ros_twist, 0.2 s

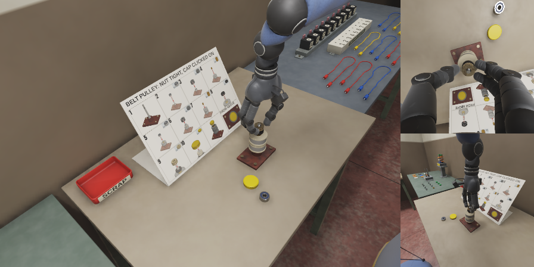R 590 -247 142, 1 0 -100, 40 92 1, 31, tips 0 -28 177, 15 26 178, -15 26 178. Base. Camera 277 385 743, 49 -55 -67, -78 -62 -7

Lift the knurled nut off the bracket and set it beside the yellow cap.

twist: {linear: {x: -0.005, y: 0.003, z: -0.001}, angular: {x: 0.00, y: 0.00, z: -1.80}}
gripper: {position: 0.031}
thumb: {thumb_x: 0.000, thumb_y: 0.000, thumb_z: 0.000}
index: {index_x: 0.000, index_y: 0.000, index_z: 0.000}
middle: {middle_x: 0.000, middle_y: 0.000, middle_z: 0.000}
cmd_vel: {linear: {x: 0.000, y: 0.000}, angular: {z: 0.00}}
